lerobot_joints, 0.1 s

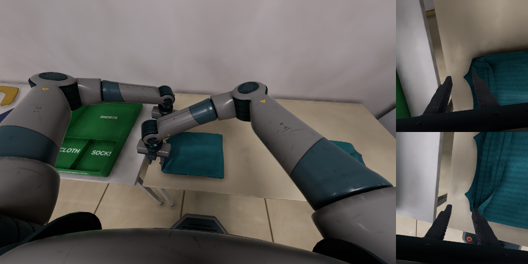R joints 81 -12 -109 94 -105 64 -70, 411 242 75, 0 18 -98, 0 -98 -18, 49. L joints 84 35 -108 96 77 -78 65, 612 241 76, 0 18 -98, 0 -98 -18, 48. Torso joints 753. Base. Head 5 52. Camera 131 10 711, 61 5 -79, 9 -100 0
{"right_j1.pos": 80.8, "right_j2.pos": -11.6, "right_j3.pos": -109.1, "right_j4.pos": 93.6, "right_j5.pos": -104.5, "right_j6.pos": 63.5, "right_j7.pos": -70.2, "right_grip.pos": 38, "left_j1.pos": 83.6, "left_j2.pos": 34.6, "left_j3.pos": -107.9, "left_j4.pos": 95.7, "left_j5.pos": 76.8, "left_j6.pos": -78.5, "left_j7.pos": 65.0, "left_grip.pos": 37, "t1.pos": 753.0, "forward.pos": 0.0, "left.pos": 0.0, "turn_left.pos": 0.0, "pan.pos": 5.0, "tilt.pos": 52.0}

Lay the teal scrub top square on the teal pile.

{"right_j1.pos": 81.5, "right_j2.pos": -11.8, "right_j3.pos": -108.7, "right_j4.pos": 93.7, "right_j5.pos": -103.5, "right_j6.pos": 64.3, "right_j7.pos": -70.3, "right_grip.pos": 38, "left_j1.pos": 84.0, "left_j2.pos": 35.0, "left_j3.pos": -107.5, "left_j4.pos": 96.1, "left_j5.pos": 77.4, "left_j6.pos": -78.8, "left_j7.pos": 64.8, "left_grip.pos": 37, "t1.pos": 752.9, "forward.pos": 0.0, "left.pos": -0.1, "turn_left.pos": 0.0, "pan.pos": 5.1, "tilt.pos": 52.0}
